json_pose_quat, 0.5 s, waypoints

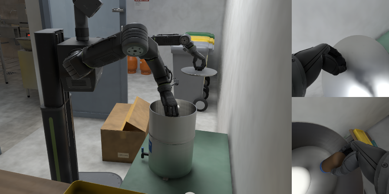R 479 -229 294, 0 0 -100, 32 -95 0, 55, tips 13 6 105, 18 73 106, 3 73 105, -11 73 102, -23 75 91. L 705 288 387, 0 0 -100, -97 26 0, 18, tips 13 -24 104, 18 -55 105, 4 -53 105, -10 -49 102, -23 -51 92. Base. Camera 347 -1241 772, 2 94 -35, 100 -1 1
{"right": {"position": [0.479, -0.229, 0.294], "rotation": [0.002, -0.987, -0.163, -0.002], "gripper": 0.055, "thumb": [0.013, 0.006, 0.105], "index": [0.018, 0.073, 0.106], "middle": [0.003, 0.073, 0.105], "ring": [-0.011, 0.073, 0.102], "little": [-0.023, 0.075, 0.091]}, "left": {"position": [0.705, 0.288, 0.387], "rotation": [0.001, 0.608, -0.794, 0.002], "gripper": 0.018, "thumb": [0.013, -0.024, 0.104], "index": [0.018, -0.055, 0.105], "middle": [0.004, -0.053, 0.105], "ring": [-0.010, -0.049, 0.102], "little": [-0.023, -0.051, 0.092]}, "base": [0.000, 0.000, 0.000]}

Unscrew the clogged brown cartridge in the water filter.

{"right": {"rotation": [-0.001, -0.982, -0.186, 0.000], "gripper": 0.046, "thumb": [0.013, 0.009, 0.105], "index": [0.018, 0.069, 0.106], "middle": [0.003, 0.068, 0.105], "ring": [-0.011, 0.068, 0.102], "little": [-0.023, 0.069, 0.091]}, "left": {"position": [0.705, 0.288, 0.388], "gripper": 0.003, "thumb": [0.015, -0.042, 0.098], "index": [0.017, -0.041, 0.101], "middle": [0.004, -0.049, 0.103]}}
